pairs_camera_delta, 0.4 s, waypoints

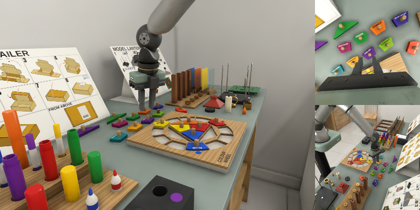R -37 3 671, -5 91 41, 83 -19 53, 28. Base. Camera 1040, -3 -96 -29

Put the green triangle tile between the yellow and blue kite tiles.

position x=-118 y=-4 z=+50 rotation rx=-1.8 ry=-11.4 rz=-4.6 | base forward=+0 left=+0 turn_left=+0.0
